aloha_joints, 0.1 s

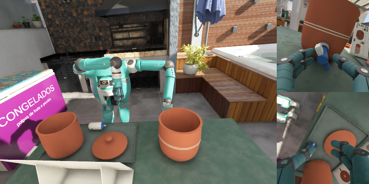R joints 125 8 -81 47 103 -97 35, 499 128 222, 10 -10 -99, 87 49 4, 35, tips 0 -27 146, 12 26 147, -12 26 147. L joints 70 87 -110 98 114 60 92, 561 471 63, 100 -8 0, -8 -96 27, 39, tips 0 30 145, 12 -26 146, -12 -26 146. Torso joints 465. Base. Camera 1265 258 639, -90 1 -44, 5 100 -8
[1.220, 1.523, -1.924, 1.708, 1.981, 1.041, 1.603, 0.31, 0.000, 0.030, 0.145, 0.012, -0.026, 0.146, -0.012, -0.026, 0.146, 2.188, 0.147, -1.411, 0.816, 1.800, -1.693, 0.615, 0.28, 0.000, -0.027, 0.146, 0.012, 0.026, 0.147, -0.012, 0.026, 0.147, 0.465, 0.000, 0.000, 0.000]

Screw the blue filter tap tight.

[1.219, 1.535, -1.913, 1.718, 1.981, 1.029, 1.765, 0.27, 0.000, 0.023, 0.144, 0.012, -0.022, 0.145, -0.012, -0.022, 0.145, 2.188, 0.147, -1.411, 0.816, 1.800, -1.693, 0.615, 0.28, 0.000, -0.026, 0.146, 0.012, 0.026, 0.147, -0.012, 0.026, 0.147, 0.465, 0.000, 0.000, 0.000]
